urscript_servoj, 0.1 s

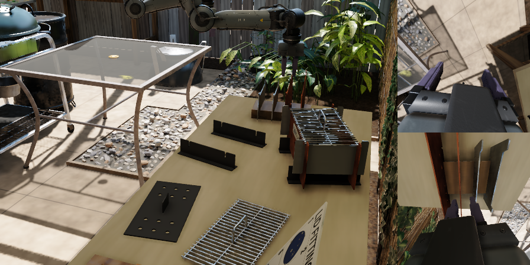R joints 16 13 24 75 45 -98 54, 436 -541 172, 0 1 -100, -81 58 0, 30. L joints 7 -2 -18 99 0 -107 18, 450 111 217, 0 0 -100, 0 -100 0, 94. Torso joints 618. Base. Camera -711 -1831 661, 46 79 -40, 87 -50 0
servoj([0.2833, 0.2342, 0.4264, 1.3084, 0.7869, -1.7030, 0.9347]) # right
rq_move(174) # right
servoj([0.1297, -0.0423, -0.3168, 1.7321, 0.0022, -1.8680, 0.3174]) # left
rq_move(0) # left
set_torso([0.618])
set_base([0.000, 0.000, 0.0000])

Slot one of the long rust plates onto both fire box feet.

servoj([0.3088, 0.2476, 0.4655, 1.2496, 0.8158, -1.6668, 0.9786]) # right
set_base([0.000, 0.000, -0.0004])
